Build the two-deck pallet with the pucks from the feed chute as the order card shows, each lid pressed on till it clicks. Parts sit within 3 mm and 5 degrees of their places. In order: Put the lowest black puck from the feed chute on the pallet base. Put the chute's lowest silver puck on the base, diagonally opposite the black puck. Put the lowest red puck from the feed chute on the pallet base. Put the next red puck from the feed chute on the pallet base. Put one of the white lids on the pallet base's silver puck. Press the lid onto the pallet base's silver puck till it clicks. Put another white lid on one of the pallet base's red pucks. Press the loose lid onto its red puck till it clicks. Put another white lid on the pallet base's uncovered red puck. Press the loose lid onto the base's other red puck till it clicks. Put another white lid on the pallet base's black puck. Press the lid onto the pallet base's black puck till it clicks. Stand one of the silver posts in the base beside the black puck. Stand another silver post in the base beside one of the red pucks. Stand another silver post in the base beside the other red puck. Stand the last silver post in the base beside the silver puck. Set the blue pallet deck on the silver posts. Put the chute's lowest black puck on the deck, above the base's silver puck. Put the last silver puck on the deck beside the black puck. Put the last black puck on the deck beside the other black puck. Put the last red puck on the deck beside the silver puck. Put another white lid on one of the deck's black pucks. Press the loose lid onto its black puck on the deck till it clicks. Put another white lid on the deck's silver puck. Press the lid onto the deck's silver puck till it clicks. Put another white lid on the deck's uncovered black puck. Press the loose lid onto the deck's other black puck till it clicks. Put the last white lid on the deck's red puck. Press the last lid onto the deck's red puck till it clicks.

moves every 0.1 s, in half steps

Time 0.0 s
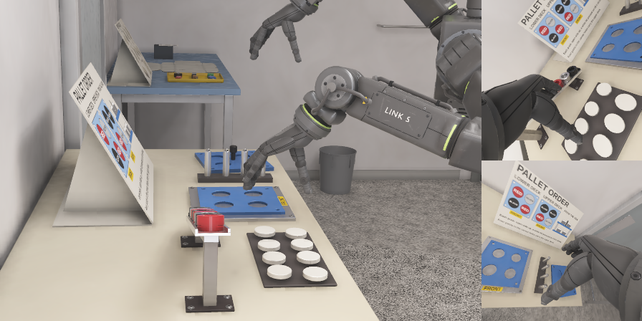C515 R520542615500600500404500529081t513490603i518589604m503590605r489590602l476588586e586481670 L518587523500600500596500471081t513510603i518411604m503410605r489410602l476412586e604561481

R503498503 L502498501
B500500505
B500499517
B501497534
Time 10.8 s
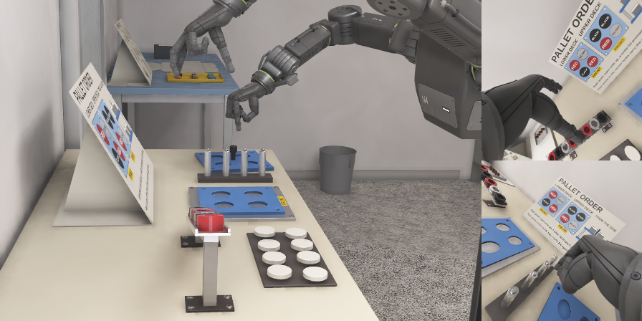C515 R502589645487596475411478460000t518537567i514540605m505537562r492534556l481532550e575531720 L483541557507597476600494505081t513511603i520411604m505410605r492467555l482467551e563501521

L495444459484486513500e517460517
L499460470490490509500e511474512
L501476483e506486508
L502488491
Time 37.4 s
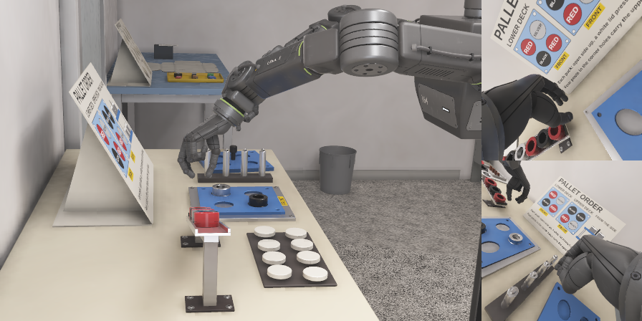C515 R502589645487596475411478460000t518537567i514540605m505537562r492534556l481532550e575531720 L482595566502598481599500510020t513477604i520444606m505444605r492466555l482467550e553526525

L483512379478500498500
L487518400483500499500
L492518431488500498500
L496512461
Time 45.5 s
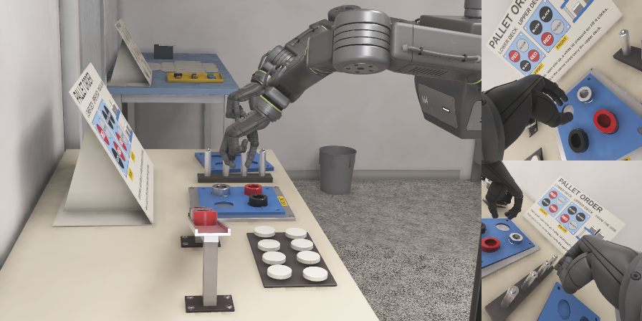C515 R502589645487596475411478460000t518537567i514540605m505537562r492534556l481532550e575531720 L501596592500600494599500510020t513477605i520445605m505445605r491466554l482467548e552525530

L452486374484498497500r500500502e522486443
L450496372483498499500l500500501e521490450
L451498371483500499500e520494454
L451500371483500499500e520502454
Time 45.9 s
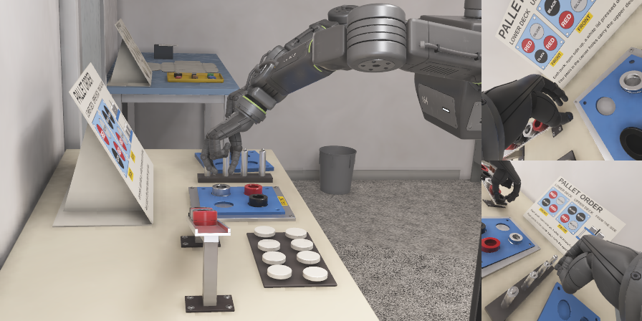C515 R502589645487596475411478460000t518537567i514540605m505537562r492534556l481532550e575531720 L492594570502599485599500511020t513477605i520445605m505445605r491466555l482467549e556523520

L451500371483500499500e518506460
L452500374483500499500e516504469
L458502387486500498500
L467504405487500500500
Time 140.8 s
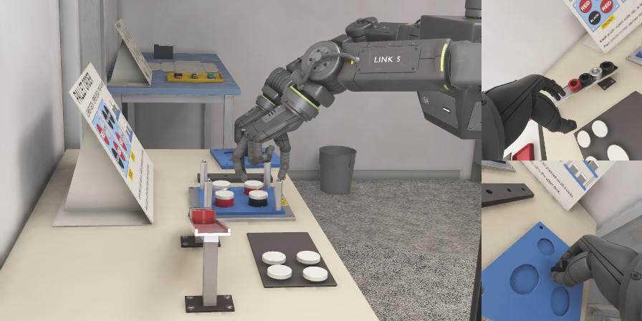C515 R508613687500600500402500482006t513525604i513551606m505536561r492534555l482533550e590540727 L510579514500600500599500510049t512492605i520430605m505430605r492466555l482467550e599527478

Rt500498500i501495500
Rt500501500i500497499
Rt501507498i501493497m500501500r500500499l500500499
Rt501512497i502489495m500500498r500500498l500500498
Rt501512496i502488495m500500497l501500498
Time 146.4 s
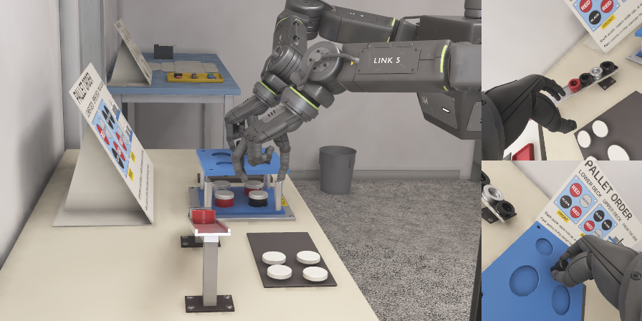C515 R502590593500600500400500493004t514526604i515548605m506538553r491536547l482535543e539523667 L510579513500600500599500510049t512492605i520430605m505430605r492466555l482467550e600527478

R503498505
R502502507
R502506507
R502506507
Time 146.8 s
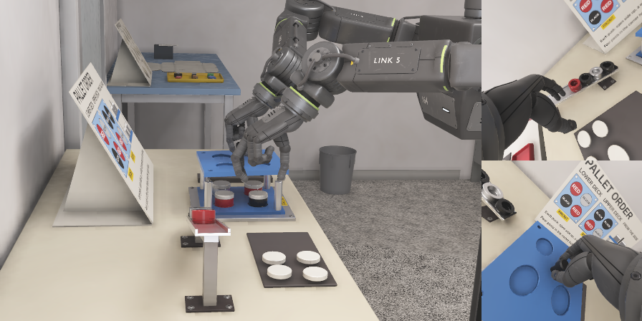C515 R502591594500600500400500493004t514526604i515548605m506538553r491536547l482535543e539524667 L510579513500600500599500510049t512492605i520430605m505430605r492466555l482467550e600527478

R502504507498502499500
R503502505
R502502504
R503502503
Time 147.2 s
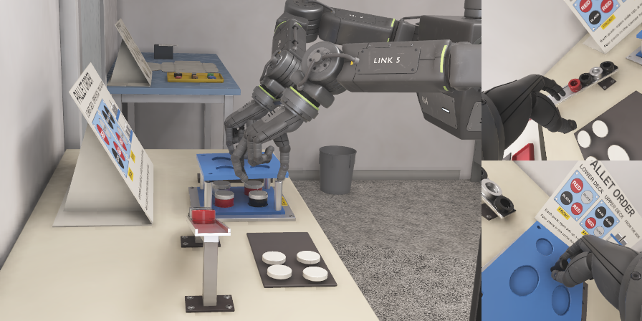C515 R502592594500600500400500494004t514526604i515548605m506538553r491536547l482535543e539525668 L510579513500600500599500510049t512492605i520430605m505430605r492466555l482467550e600527478

R503502503
R503500503
R503502503
R503494503
hold
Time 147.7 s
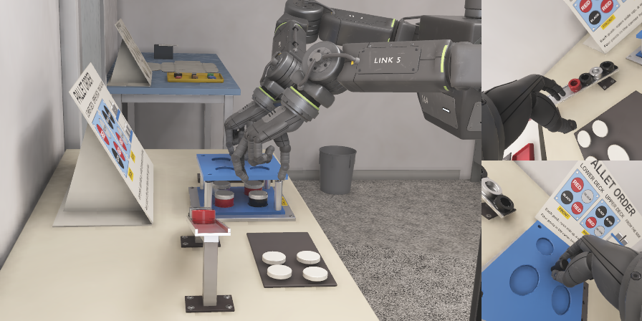C515 R502593594500600500400500494004t514527603i515548605m506538553r491536547l482535543e539526668 L510579513500600500599500510049t512492605i520430605m505430605r492466555l482467550e599527478

hold
R502494501
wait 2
R503490503
R503486503
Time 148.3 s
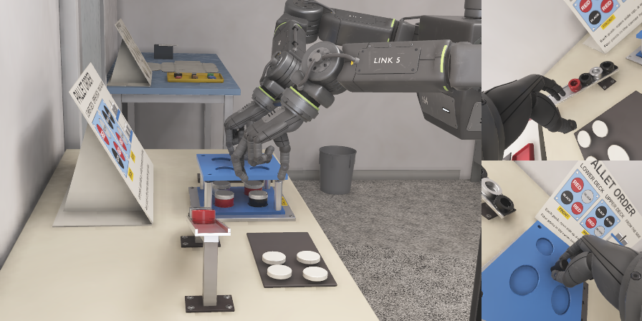C515 R502593594500600500400500494004t514526604i515548605m506538553r491536547l482535543e539526668 L510579513500600500599500510049t512492605i520430605m505430605r492466555l482467550e600527478

R503482503
R503482503e502482494
Re504474493
R502488501
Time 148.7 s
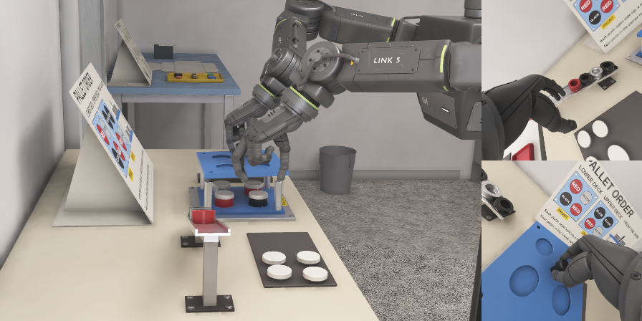C515 R502591594500600500400500494004t514527603i515548605m506538553r491536547l482535543e540523667 L510579513500600500599500510049t512492605i520430605m505430605r492466555l482467550e600527478

hold
hold
hold
hold
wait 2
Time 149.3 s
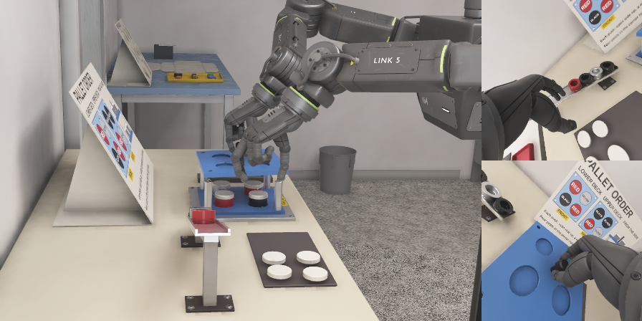C515 R502591594500600500400500494004t514527603i515548605m506538553r491536547l482535543e540522667 L510579513500600500599500510049t512492605i520430605m505430605r492466555l482467550e600527478

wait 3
R503496503
hold
R503498503500502500500
R503498503
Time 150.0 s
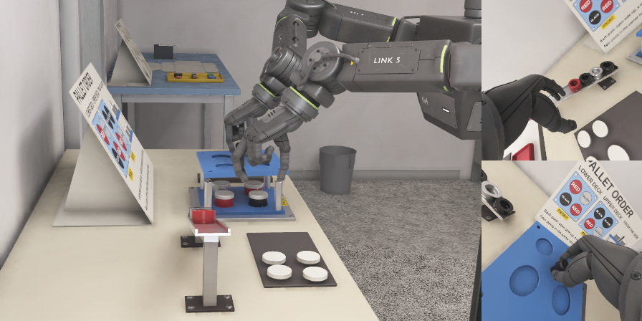C515 R502591594500600500400500494004t514527603i515548605m506538553r491536547l482535543e540522667 L510579513500600500599500510049t512492605i520430605m505430605r492466555l482467550e600527478

R503500503500504500500
R503500503500504500500
R503500503499504502500
hold
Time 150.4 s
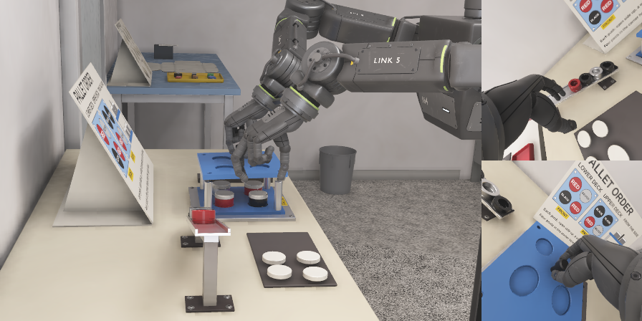C515 R502592594500600500400500497004t514527603i515548605m506538553r491536547l482535543e540523666 L510579513500600500599500510049t512492605i520430605m505430605r492466555l482467550e600527478

R503498503500502500500
R503500503500502500500
R502500501
R502500501e499498492
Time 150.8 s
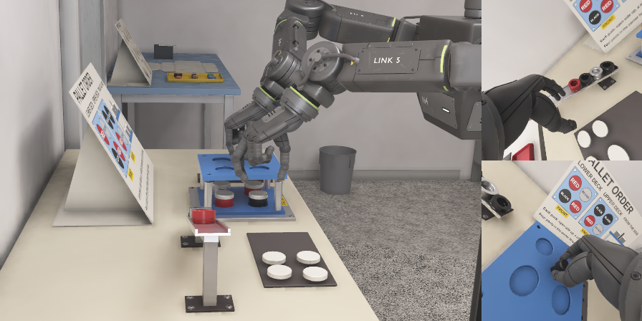C515 R502593594500600500400500498004t514526604i515548605m506538553r491536547l482535543e539523666 L510579513500600500599500510049t512492605i520430605m505430605r492466555l482467550e600527478

R503500503
R503500503
R503500503
R503500503t502511497i500490496
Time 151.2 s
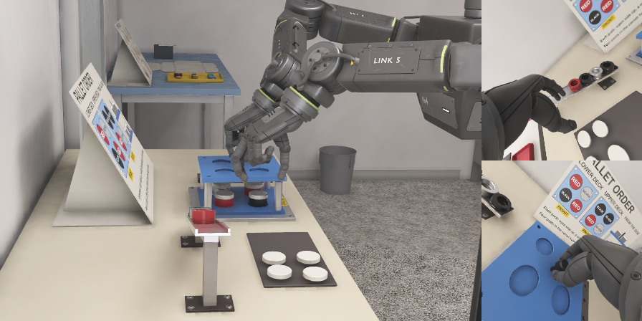C515 R502594594500600500400500498004t514526603i515548605m506538553r491536547l482535543e539523665 L510579513500600500599500510049t512492605i520430605m505430605r492466555l482467550e600527478

R503500503
R503502503
R503494503
hold
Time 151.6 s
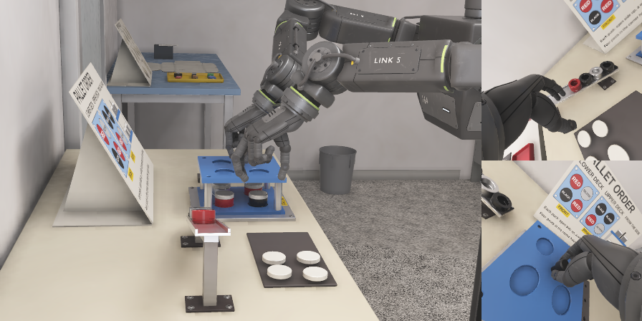C515 R502594594500600500400500498003t514527604i513548605m506538553r491536547l482535543e539523665 L510579513500600500599500510049t512492605i520430605m505430605r492466555l482467550e599527478

hold
hold
hold
hold
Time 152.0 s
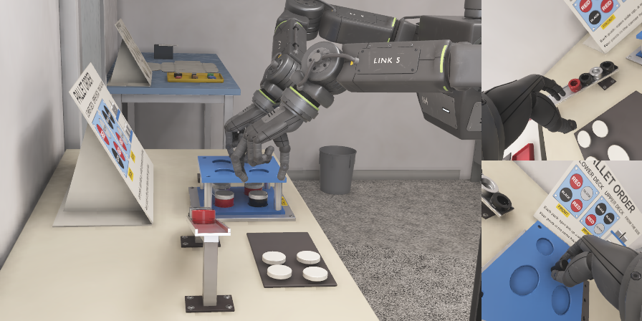C515 R502594594500600500400500498004t514526604i513548605m506538553r491536547l482535543e539523665 L510579513500600500599500510049t512492605i520430605m505430605r492466555l482467550e599527478

R502496501 Lt500497500i500503500m500504500
R502504501t501508498i501493498 Lt500491500i500509500m500509500
Rt500503499i500498499 Lt500489500i500512500m500512500
R503504503t500499500i500501500 Lt500489500i500511500m500510500
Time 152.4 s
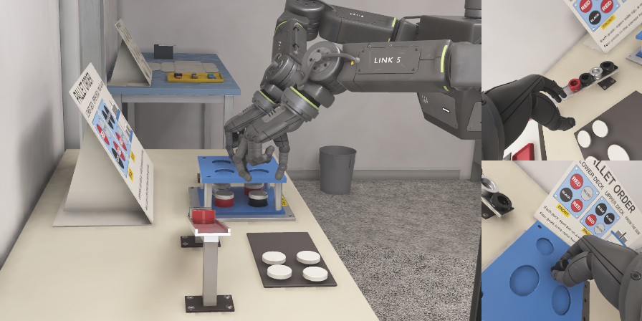C515 R502595594500600500400500498004t514526604i513548605m506538553r491536547l482535543e539524665 L511579513500600500599500510035t512485605i520438606m505438606r492466555l482467550e599527478

Rt500498500i500501500 Lt500496500i500506500
Rt500498500i500502500 Lt500496500i500503500
Rt500497500i500502500 Lt500498499i500502499m500502499
Rt500494500i499508500m500500501r500499501l500499501 Lt501493499i500504499m500504499r500500499l500500499
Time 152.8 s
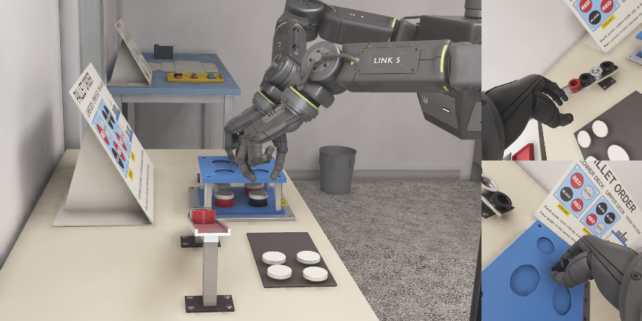C515 R502595594500600500400500498007t514524604i513550605m506538553r491536547l482535543e539524665 L510579513500600500599500510023t512479605i520444605m505444605r492466555l482467550e599527478

Rt499492501i499511501m500500503r500499504l500500502 Lt500498500i500501500m500501500r500500501l501500500
Rm500499504r500499503l500499503 Lt501495499i500502500m500502500r500500499l500500499
Ri500506500m499499508r500499506l501499505 Lt500501500i500498500m500498500r500500501l500500501
Rm499500506
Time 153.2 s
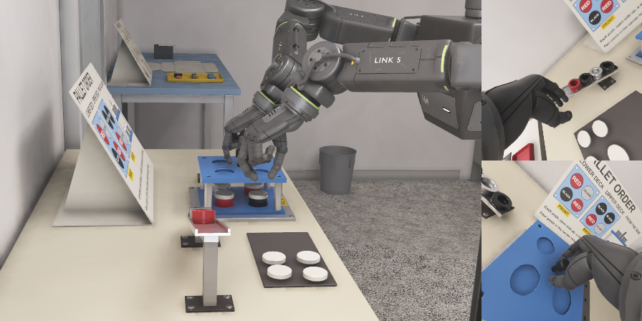C515 R502595594500600500400500498019t513517605i512561605m506537556r491534551l482534546e539524665 L511579513500600500599500510016t513475604i520446605m505446605r492466555l482467549e599527478

Rm499500507l500500502
R500502503i500501500m500501507r500500502l500500501 L499498504
R500492503l500500501 L491498514497500500500
R500478503m500501507l501499502 L480498530494500501500
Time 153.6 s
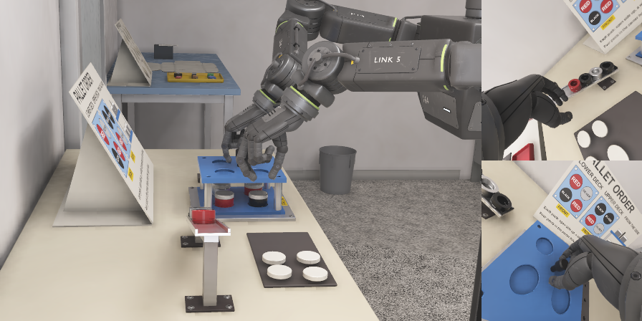C515 R502594594500600500400500498021t513516605i513563605m505536561r491534555l482533549e539524665 L510579514500600500599500510020t513476604i520444605m505444605r492466556l482467550e599527478

R500452503m500501506l500500501 L457498558488500498500
R501430508m500500501l500500501e512452510 L438500584483500499500
R503428528497494503500m500500498e519448534 L427506600478500498500
R504444555495488506500m500500497e526458566 L420520605477500499500
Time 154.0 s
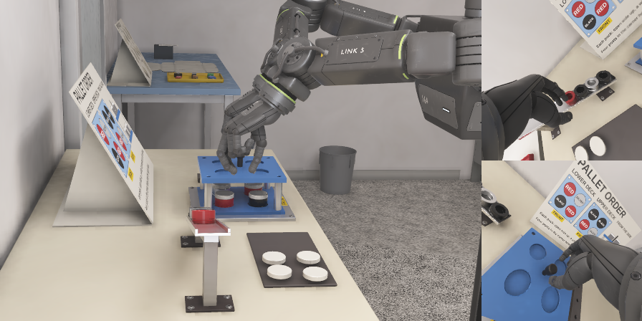C515 R502585595500600499400500497021t513516605i513563605m505537565r491534555l482533550e541517668 L501579525502600492599499510020t513477604i520444605m505444605r492466556l482467550e584523486

R503468591490480509500m500500497 L418542601477500499500
R502486619487476510500 L419562594477500499500
R502494635483472512500 L424576585479500501500e398532613
R504498642484470513500 L433578574482500500500e418534608
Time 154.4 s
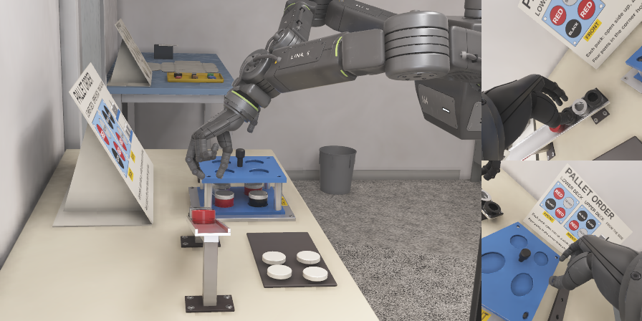C515 R502581613494599492402493484021t513516605i513563605m505537563r491534555l482533550e549517690 L487589541503598479599499511020t513477604i520444605m505444605r492466556l482467550e564525504

R506500643483468514500e605540652 L448566556486500501500e440534591
R507500639484470513500 L466546537489500501500e458534566
R504502623485472511500 L482526519e478520539
R502504603487476510500 Le490512518
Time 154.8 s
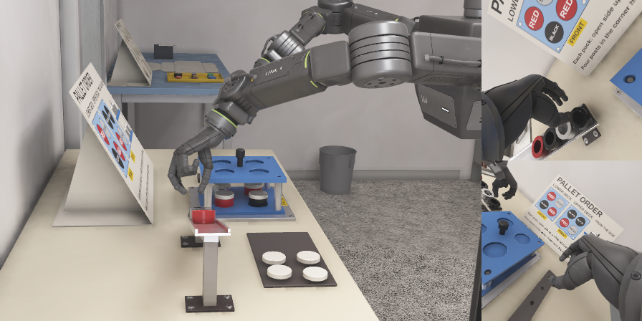C515 R502581636489597481407483468021t513516605i513563605m505537563r491534555l482533550e568524715 L479598549504596471599499511020t513477604i520444605m505444605r492466556l482467550e556530517

R500508572491484508500
R500508544493490505500
R501506521
hold
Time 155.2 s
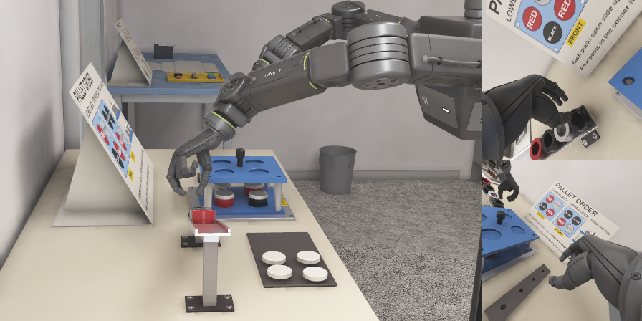C515 R502582646487596475411478461021t513516605i513563605m505537563r491534555l482533550e577528721 L479598549504596471599500511020t513477604i520444605m505444605r492466556l482467550e556530517

hold
hold
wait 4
R503498497
R502500494 L503500497
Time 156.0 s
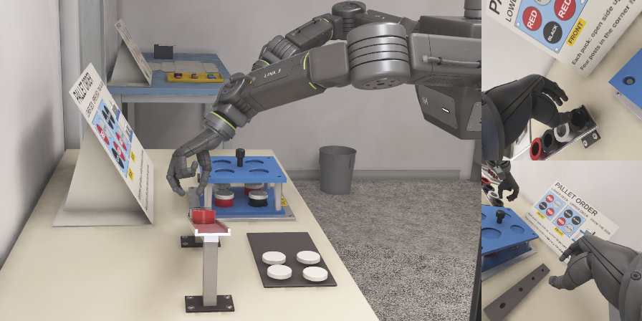C515 R502582647487596475411478461021t513516605i513563605m505537563r491534555l482533550e577528721 L479598549503596471599500511020t513477604i520444605m505444605r492466556l482467550e556530517

hold
hold
L503498497
hold
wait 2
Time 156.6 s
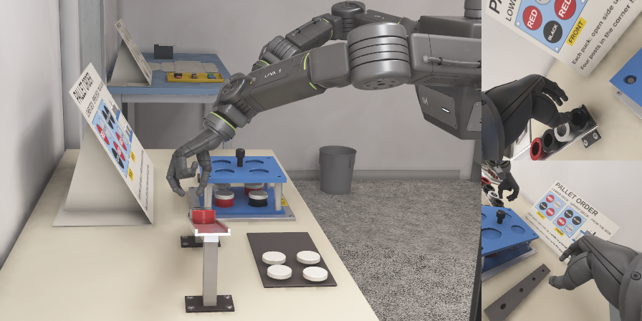C515 R502583646487596475411478461021t513516605i513563605m505537563r491534555l482533550e577528721 L479598549503596471599500511020t513477604i520444605m505444605r492466556l482467550e556530517

Rt513506500i500507500m500499504r500500501
Rt534521494i500527497m499508525r500500514l501499505
Rt543539481i505544487m498543543r498522541l498505523
Rt532552467i509548478m498581527r493566539l490534537
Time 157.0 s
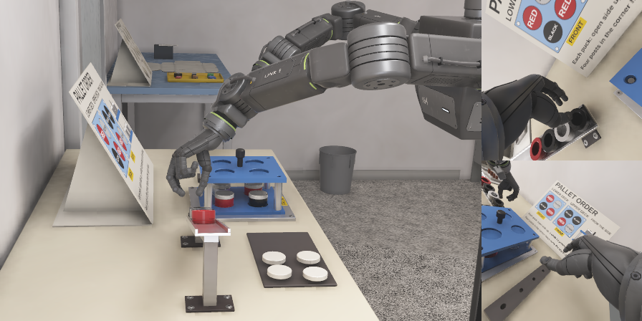C515 R502583646487596475411478461022t552541596i515596599m504556600r491539584l484534564e577528721 L479598549503596471599500511020t513477604i520444605m505444605r492466556l482467550e556530517

Rt503555461i507530482m500581501r494583515l481563521
Rt488539471i506513490r496565491l485561502
Rt487519486i503504495m501518488r500529485l496541485
Rt495501501i499494506m500502499r500509493l501511493
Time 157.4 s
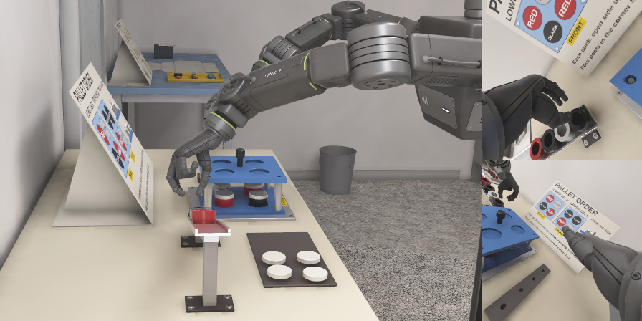C515 R502583646487596475411478461021t548587561i522618584m504624590r486616587l466599576e577528721 L479598549503596471599500511020t513477604i520444605m505444605r492466556l482467550e556530517

Rt498487509i493469520m499469515r501486509l501499501
Rt492475512i492441523m500428505r503441511l505467512
Rt481465508i495434513m501420475r506419483l512439496
Rt474464498i499451502m502444460r505435461l513440473
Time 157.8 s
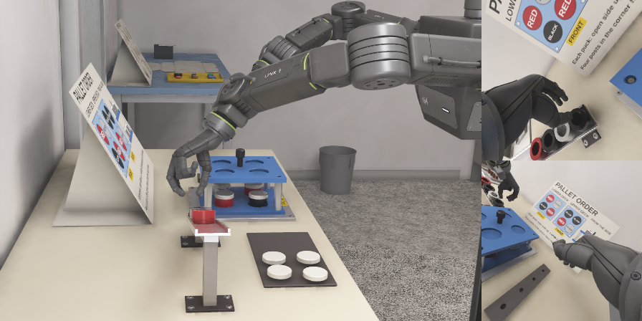C515 R502583646487596475411478461000t535560574i514556608m504546587r490547588l477553583e577528721 L479598549503596471599500511020t513477604i520444605m505444605r492466556l482467550e556530517

Rt479472494r504472459l506464467
Rt488485495m501496488l503490477
Rt496495498m500499495r500500493l503500493
Rt499499499m500500496r500500497l501500496 L503500497
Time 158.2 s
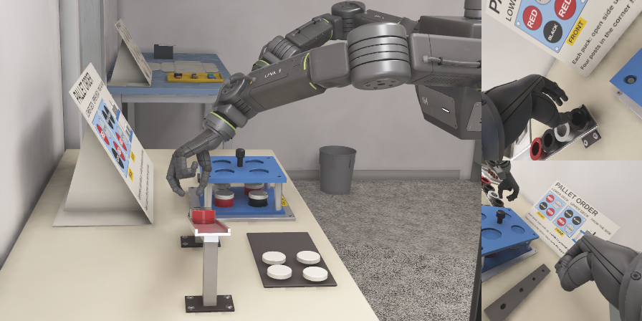C515 R502583646487596475411478461000t520539568i514542605m505536564r492534557l480532553e577528721 L479598549503596471599500511020t513477604i520444605m505444605r492466556l482467550e556530517

Rt498498499i500499500l501501497 L504510493
Rt499498499i500499500 L505520488499502502500
Rt498499500i500498499 L504532485
L504538485
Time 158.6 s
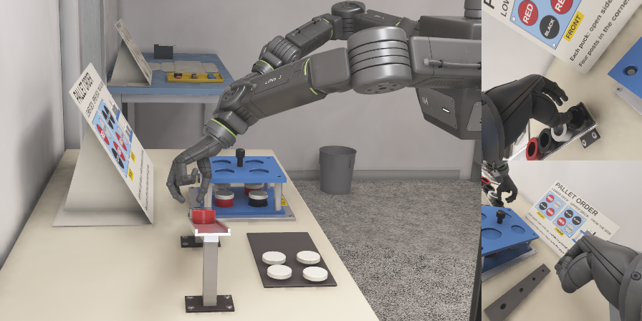C515 R502583646487596475411478461000t518537568i515540604m505537562r492534555l481533551e577528721 L479602547503596471599500510020t513477604i520444605m505444605r492466556l482467550e556532516

Rt499500500 L505532488
Ri500499500 L504518493t500498500i500501500m500502500
L503508497t500496500i500503500m500504500
L503502497
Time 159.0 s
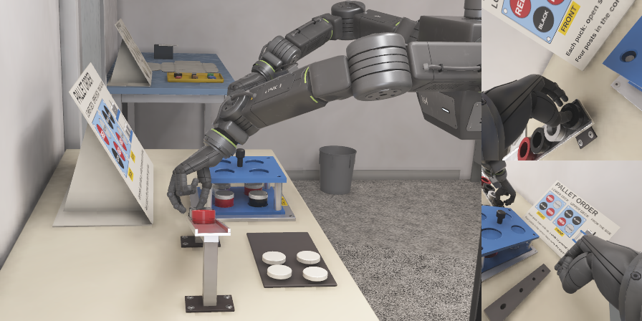C515 R502583646487596475411478461000t517537568i515539604m505537562r492534555l481533551e577528721 L479606546503596471599500510015t513474604i520446605m505447605r492466556l482467550e556534516

Ri500501500 Lt500497500i500504500m500504500
Lt500497500i500504500m500504500
Lt500497500m500504500
Lt500497500i500504500m500504500
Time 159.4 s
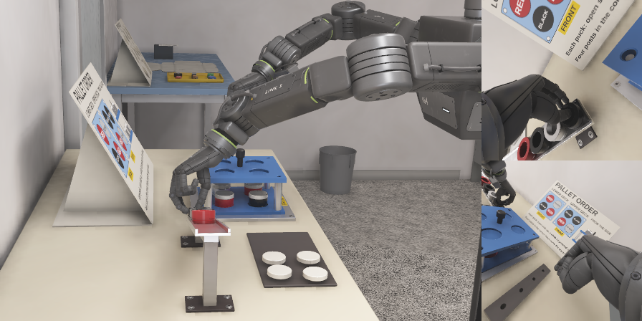C515 R502583646487596475411478461000t517537567i515539604m505537562r492534555l481533551e577528721 L479606546503596471599500510008t513471604i520450605m505451605r492466556l482467550e556534516

Ri500501501 Lt500497500i500504500m500504500
Lt499500500i500504500m500504500
Lt500502500m500502500
L503500500t500495498i499501499m500501499r500500499l500500499
